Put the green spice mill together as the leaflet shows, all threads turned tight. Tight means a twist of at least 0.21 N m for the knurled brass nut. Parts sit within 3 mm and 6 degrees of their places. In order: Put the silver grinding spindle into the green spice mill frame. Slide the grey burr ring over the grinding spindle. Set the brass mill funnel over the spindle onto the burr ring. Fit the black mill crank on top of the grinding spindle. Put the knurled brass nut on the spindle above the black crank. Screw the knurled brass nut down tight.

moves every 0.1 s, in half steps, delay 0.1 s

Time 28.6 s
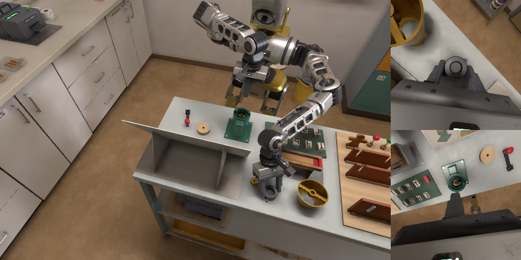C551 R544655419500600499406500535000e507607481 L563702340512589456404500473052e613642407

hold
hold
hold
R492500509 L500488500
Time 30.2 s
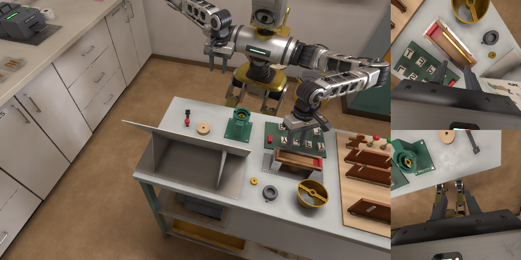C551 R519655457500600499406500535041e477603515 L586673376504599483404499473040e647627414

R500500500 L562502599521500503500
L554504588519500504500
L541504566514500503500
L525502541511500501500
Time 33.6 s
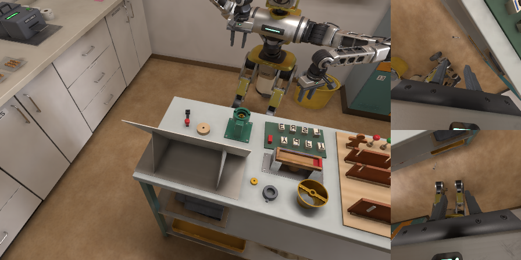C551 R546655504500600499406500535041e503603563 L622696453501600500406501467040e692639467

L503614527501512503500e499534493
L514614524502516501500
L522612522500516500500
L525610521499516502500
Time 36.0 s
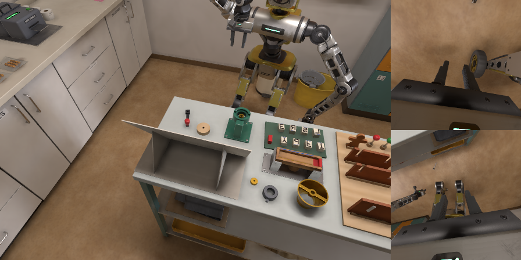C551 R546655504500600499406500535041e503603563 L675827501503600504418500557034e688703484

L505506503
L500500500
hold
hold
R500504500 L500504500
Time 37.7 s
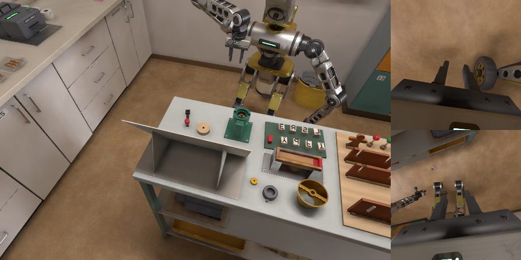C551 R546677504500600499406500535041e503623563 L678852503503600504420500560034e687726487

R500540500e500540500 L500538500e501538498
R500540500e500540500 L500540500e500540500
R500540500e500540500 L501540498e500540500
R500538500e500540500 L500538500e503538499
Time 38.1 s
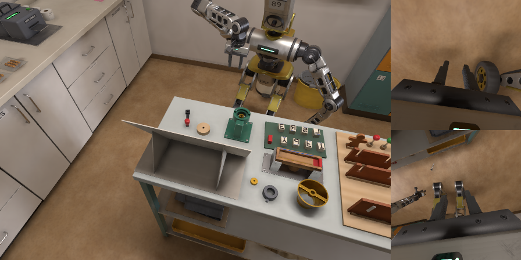C551 R546686504500600499406500535041e503632563 L678861503503600504420500560034e687735487

R500540500e500540500 L500540500e500540500
R500540500e500540500 L500540500e500540500
R500540500e500540500 L500538500e500540500
R500538500e500538500 L500538500e501538498
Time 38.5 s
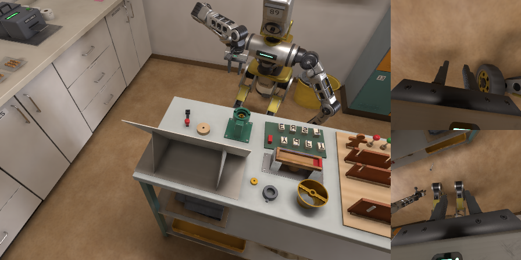C551 R546695504500600499406500535041e503641563 L678870503503600504420500560034e687744487

R500540500e500540500 L500540500e500540500
R500540500e500540500 L500540500e500540500
R500542500e500540500 L500542500e499542502
R500538500e500540500 L500540500e500540500
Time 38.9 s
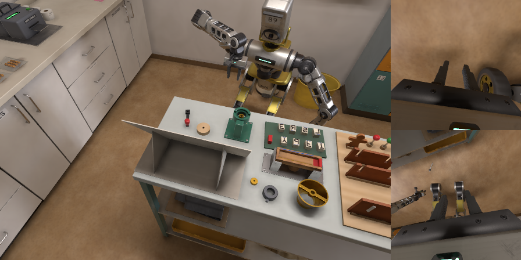C551 R546704504500600499406500535041e503650563 L678878503503600504420500560034e687752487

R500538500e500540500 L500540500e500540500
R500540500e500540500 L500540500e500540500
R500542500e500540500 L500540500e500540500
R500540500e500540500 L500538500e501538498
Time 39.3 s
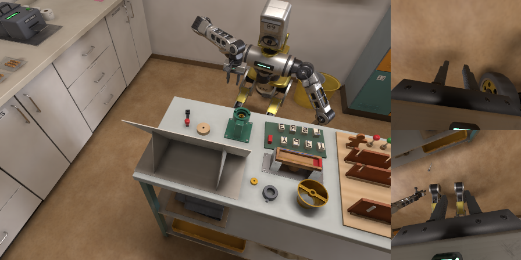C551 R546713504500600499406500535041e503659563 L678888503503600504420500560034e687762487

R500540500e500540500 L500540500e500540500
R500538500e500540500 L500538500e503538499
R500538500e500540500 L500538500e503540499
R500540500e500540500 L501540498e500540500
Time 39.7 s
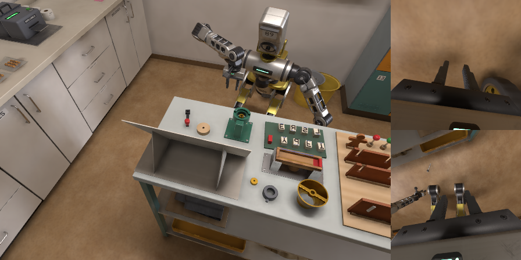C551 R546721504500600499406500535041e503668563 L678896503503600504420500560034e687770487

R500540500e500540500 L500542500e498540499
R500538500e502540501 L499538502e501540498
R500532500e503538502 L498532499e506534497
R500524500e503532502 L501524498e507526495
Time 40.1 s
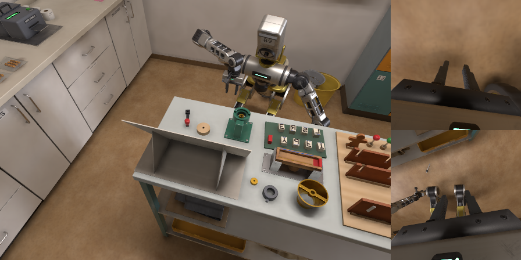C551 R546730504500600499406500535041e503677563 L678905503503600504420500560034e687779486

R500518500e502522501 L500516500e504518497
R500510500e500510500 L500510500e500510500
Le497504501
hold
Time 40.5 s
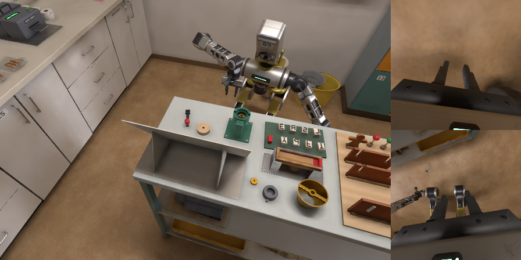C551 R546733504500600499406500535041e503682563 L678908503503600504420500560034e688783486

hold
hold
B502500496
B507500486
L500500500 B514500471
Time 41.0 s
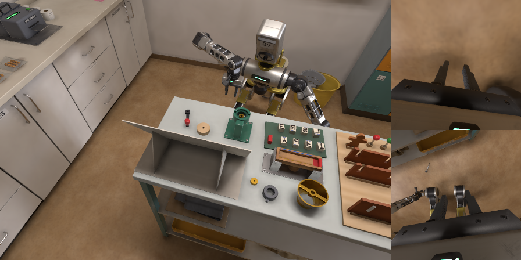C551 R545733504500600499407500536041e503682563 L677908502503600504420500560034e687783485

B520499456
B525499445
R499500502 L498500499 B528498436
B531498431
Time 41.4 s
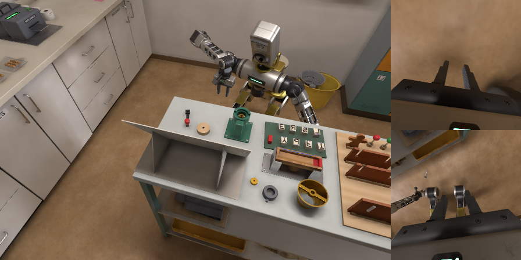C551 R532733506500600499413500549041e499682569 L662908485503600504430500571034e673783469

R499500502 L500500500500502500500 B531498430
B530498433
B527498438
B523499447
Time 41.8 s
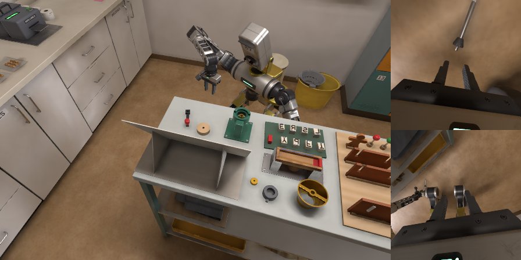C551 R513733513500600499425500566041e495682581 L636908464504600503447500585034e643783447

B518499460
B512500474
B505500489
R501500498 L502500501500498500500
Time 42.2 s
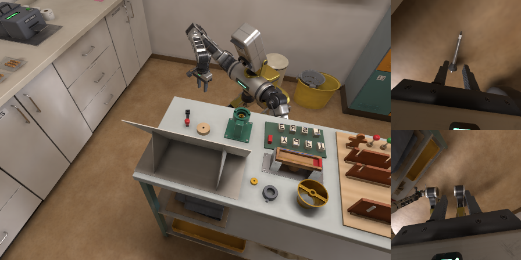C551 R504733518500600499433500574041e493682589 L621908456505600502457500590034e623783436

L502500501
hold
hold
L502524501
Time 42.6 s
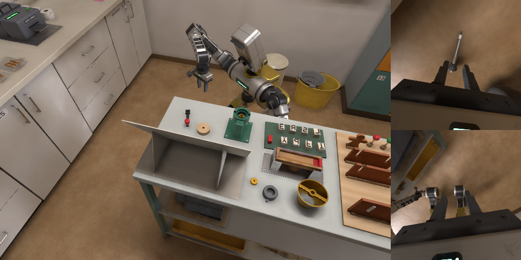C551 R504733518499600500433500574041e493682589 L622908456505600503456500590034e623783436

L503550499500500500492
L502558501
L503554499500498500500
L502542501
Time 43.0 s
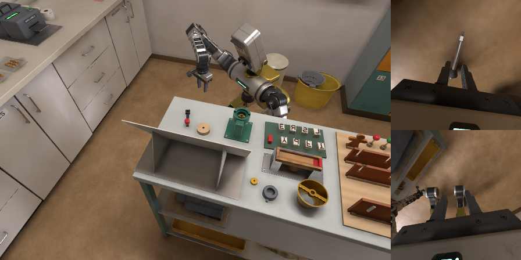C551 R504733518499600500433500574041e493682589 L622916456505600503456500590026e620790443

L500530500
L501526498
L500522500
L500512500
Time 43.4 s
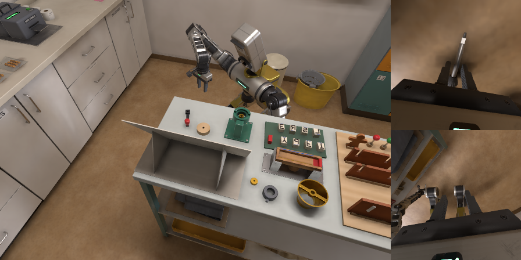C551 R504733518499600500433500574041e493682589 L622925456504600503455500589026e617797453

L500504500
hold
L500500500500500500474
hold
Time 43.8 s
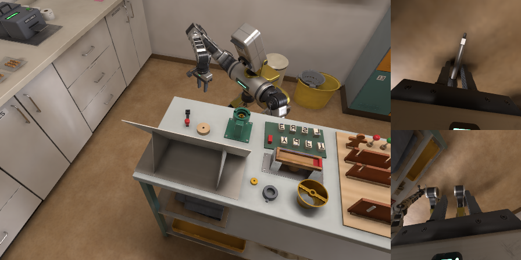C551 R504733518499600500433500574041e493682589 L622926456505600503455500589026e616799456

hold
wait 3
R500498500 L500498500
R500492500e500492500 L500492500e498492499
R500484500e500484500 L498484499e499484502
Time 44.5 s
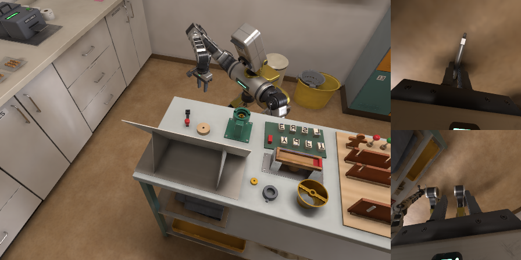C551 R504733518499600500433500574041e493682589 L622926456505600503455500589012e617799455

R500478500e500476500 L498476499e499476502
R500472500e500470500 L500468500e501468498
R500464500e500462500 L501462498e499462497
R500456500e500460500 L501456498e502456492
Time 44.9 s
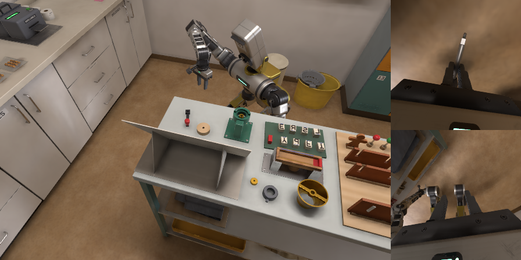C551 R504727518499600500433500574041e493677589 L622920456505600503455500589012e617794455

R500450500e500458500 L500448500e505448482
R500450500e502456501 L500448500e504448484
R500456500e500458500 L500456500e500456496
R500458500e500460500 L501458503e499458497
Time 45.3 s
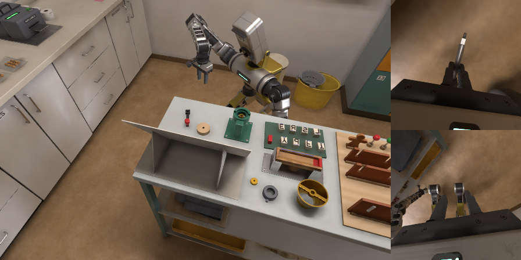C551 R504716518500600500433500574041e494667589 L622909456505600503455500589012e617783452

R500462500e500460500 L501460503e499460502
R500462500e500458500 L500460500e498460503
R500460500e500458500 L500460500e499460502
R500458500e500460500 L500458500e502458497
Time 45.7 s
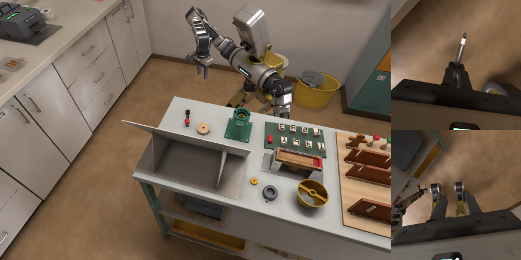C551 R504707518499600500433500574041e494658589 L622900456505600503455500589012e617774453

R500460500e500460500 L500458500e501458498
R500458500e500458500 L500458500e499458497
R500460500e500460500 L500460500e498460499
R500462500e500462500 L500460500e500460500
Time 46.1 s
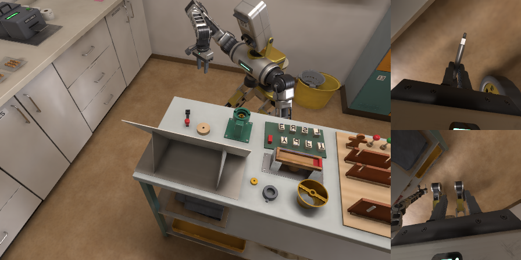C551 R504698518499600500433500574041e494649589 L622891456505600503455500589012e617765452

R500462500e500460500 L500462500e499462502
R500462500e500462500 L500462500e499462502
R500460500e500462500 L500458500e502458497
R500460500e500460500 L500458500e501458498
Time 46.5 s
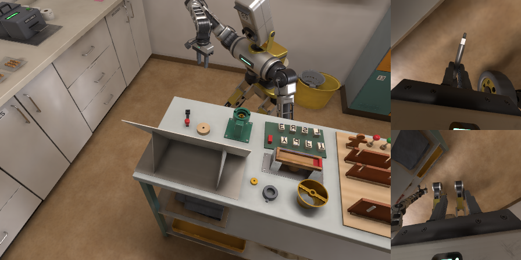C551 R504689517499600500433500574041e494640589 L622882456505600503455500589012e617756453

R500458500e500460500 L500458500e499458497
R500460500e500460500 L500460500e500460500
R500460500e500460500 L501460498e500460500
R499464502e499460502 L500462500e498462503
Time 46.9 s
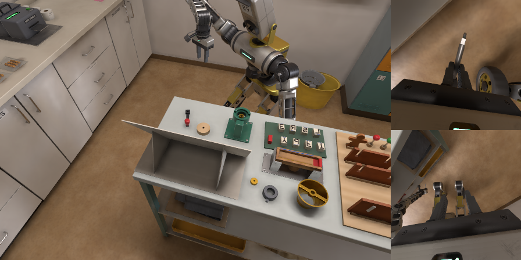C551 R504680517499600500433500574041e494632589 L622873456505600503455500589012e617747452

R500462500e499460502 L499462502e499462502
R500462500e500460500 L500460500e500460500
R500460500e500460500 L501458498e502458497
R500462500e500460500 L500460500e500460500
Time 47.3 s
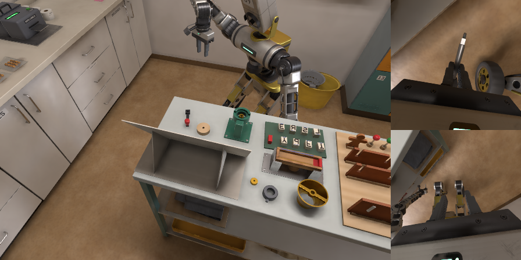C551 R504672518499600500433500574041e494623589 L622864456505600503455500589012e617739453

R500460500e500460500 L500458500e498460499
R500458500e500458500 L502458501e498458499
R500458500e500460500 L500458500e500458500
R500460500e500460500 L499460502e499460502
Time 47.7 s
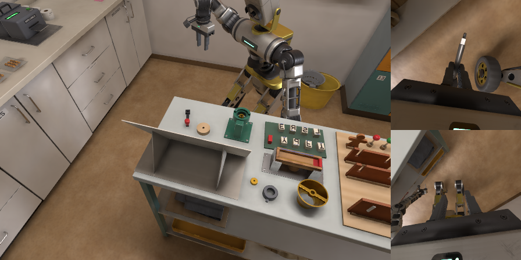C551 R504663518499600500433500574041e494614589 L622855456505600503455500589012e617730453

R500466500e499460502 L500464500e497464510
R500474500e497462501 L500472500e494472519
R500480500e497474501 L502480501e497480514
R499488502e500488500 L500488500e498488503
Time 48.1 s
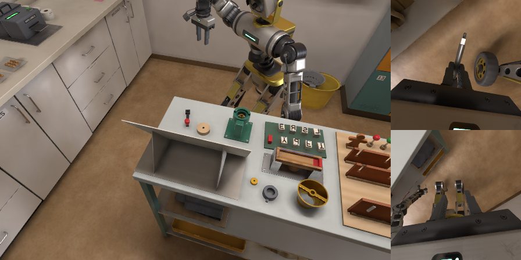C551 R504656517499600499433500574041e493605589 L622848456504600503455499589012e617722455

hold
R500498500
L500498500
hold
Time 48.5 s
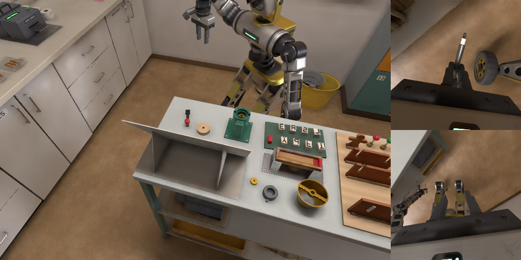C551 R504655518499600500433500574041e493603589 L622848456505600503455500589012e616721456

R500498500
B499500501
B496500509
B490500523
B483499538
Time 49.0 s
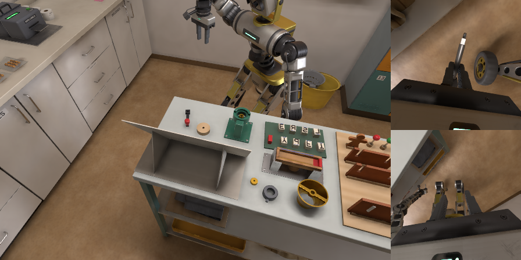C551 R505655517500600500432500573041e493603588 L624847457505600503454500589012e618720456

R503498499 L502498501 B477499551
L502498501 B472499561
B469498567
L502500501 B469498570
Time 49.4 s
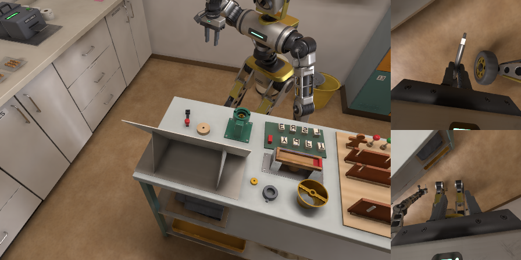C551 R517655511500600500422500563041e495603580 L644847469504600504441500581012e638720467

B469498569
B471498564
B475498556
B480499546
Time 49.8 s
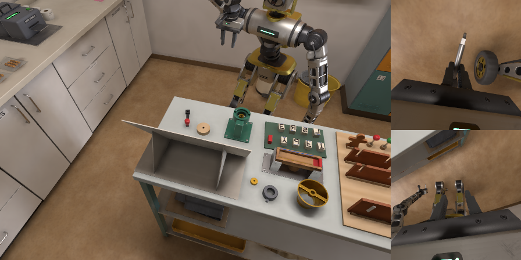C551 R536655505500600500411500545041e500603568 L669848491503600504426499567012e663720488

B486500532
L499498497 B493500517
hold
R497502501
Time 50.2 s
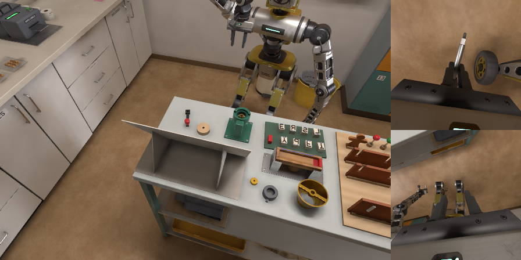C551 R546654504499600499406500535041e503603563 L679847503503600504419500559012e674720500

L500500500
hold
hold
L485478489500498500500
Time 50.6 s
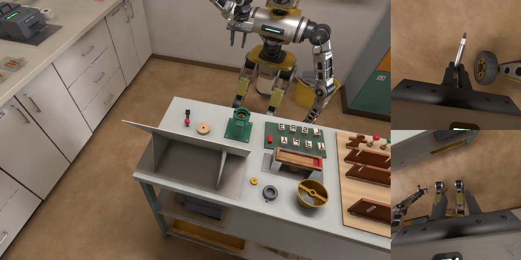C551 R545655504500600499406500535041e503603563 L678847503503600504419500559012e673720500

L470454476499496502500
L459430463499494502500
L447414459500492500500
L444406457498492499500e520426424
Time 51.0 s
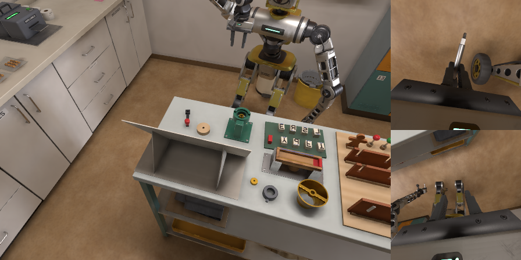C551 R546655504500600499406500535041e503603563 L673838498502600503418499557012e678712487

L443406459499492502500e534430448
L439408457499492502500e533434461
R497500498 L438408456499492502500e528436467
R481502485494496503500 L440406455499492502500e521440471
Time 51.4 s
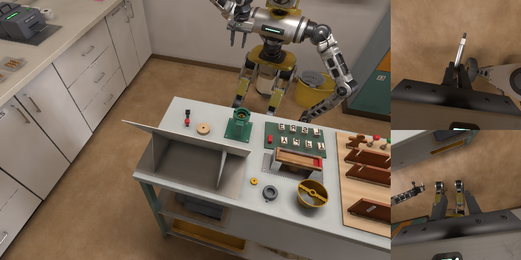C551 R546655504500600499406500535041e503603563 L660818489502600502414500551012e683696474

R463506468485490506500 L442406456499492502500
R449508453481488505500 L443404459499492502500
R439508445476486505500e477520508 L446402461497492501500
R437508444475484507500e478520511 L450402463497492501500
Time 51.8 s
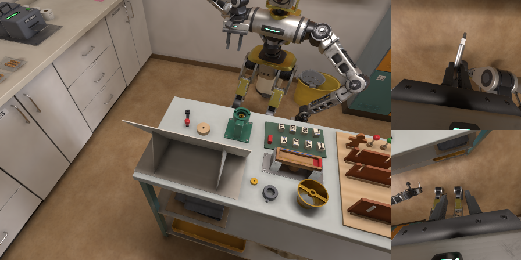C551 R538656498497599490405500530041e500606563 L647797479500600501411500546012e688683468

R437506444475484507500e478524511 L451400465497492501500
R438506442474486506500e476528510 L454396467497492501500
R438506442474486506500e476528510 L457394471
R439506445475484504500e477530508 L459392475499496502500
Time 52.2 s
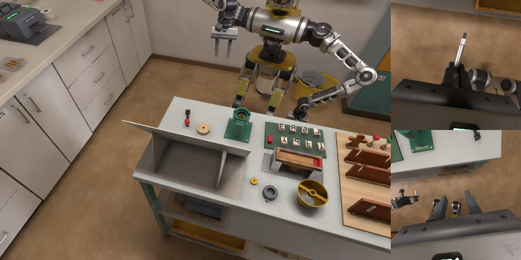C551 R525657485495596471402500518041e495611565 L637774471500600499409500540012e691672466

R440506443476484502500e477532508 L463392477497496501500
R440506443474486501500 L466390479497496501500
R443506447474486501500 L468390480498496499500
R451504456478488502500 L468388480498494499500
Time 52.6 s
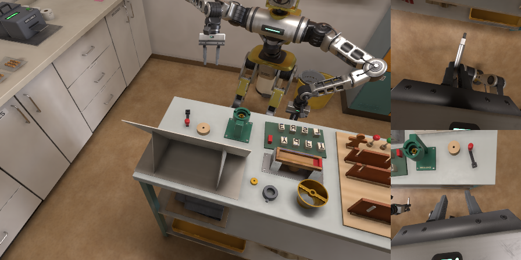C551 R511659473497588453400500507041e490619567 L628750466499600497407500538012e693662466

R462502465483490502500 L467388481499494502500
R479502479 L469388482499496502500
R494500494 L468388480497496501500
L466390479497496501500e476456486
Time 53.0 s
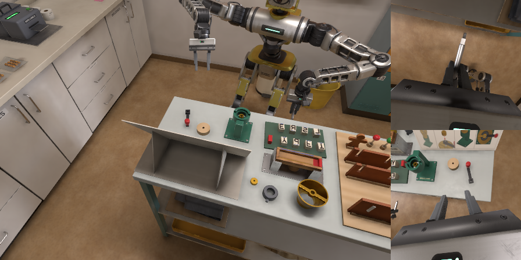C551 R503660465500582443400500499041e488624567 L621725462498600496406500534012e693655465

L462392478497496501500
L452396475495496502500
L443400470492496502500
L435406461473496508500
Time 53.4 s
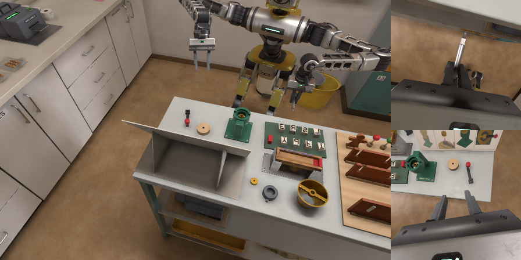C551 R503660465500582443400500499041e488624567 L613701457498600493405500531012e686646461

L425412453453496515500e450452488
L415418448445498517500e441450490
L409424446445498517500e434456491
L407426445445498517500e430460493
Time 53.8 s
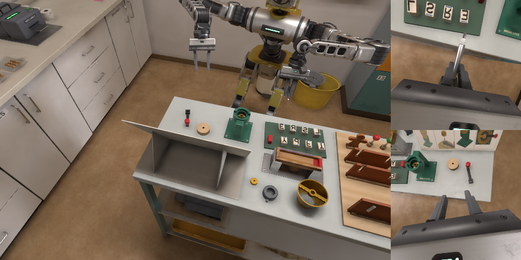C551 R503660465500582443400500499041e488624567 L597681448490593464404501529012e673636458

L409426446445498517500
L408426448445500517500
L406430447445500517500
L405444444442498518500
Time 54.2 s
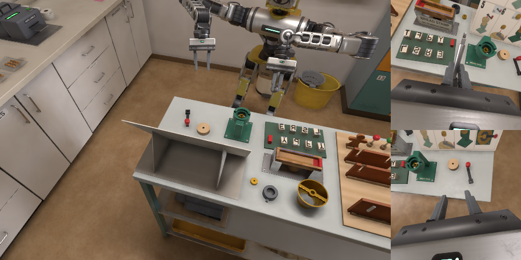C551 R503660465500582443400500499041e488624567 L576665436480568430404500527012e657628457

L405462444437498518500
L406482443436498517500
L411498446436498517500
L428512457446500515500e417536509
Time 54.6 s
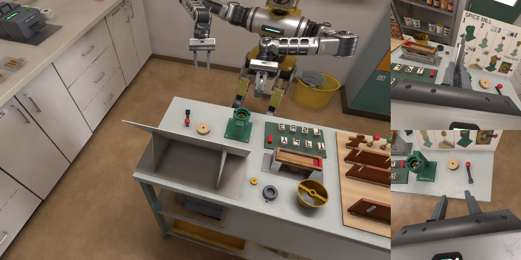C551 R503660465500582443400500499041e488624567 L555655424476527407403500525012e638628458

L449520472459500511500
L474528485476500505500
L492534493
L499522497
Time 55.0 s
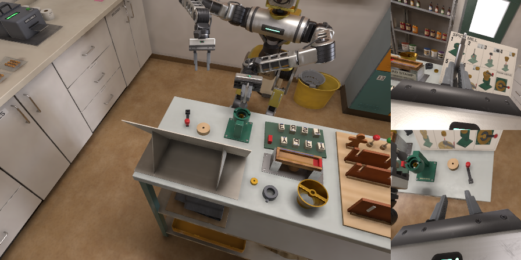C551 R503660465500582443400500499041e488624567 L544658417476496403403499524012e623636460

hold
hold
hold
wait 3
L501516498
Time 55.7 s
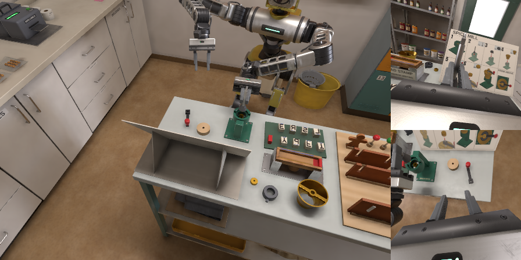C551 R503660465500582443400500499041e488624567 L543662417475495403403500525012e623637460

L502530497
L501530498
L500522500
L499520502
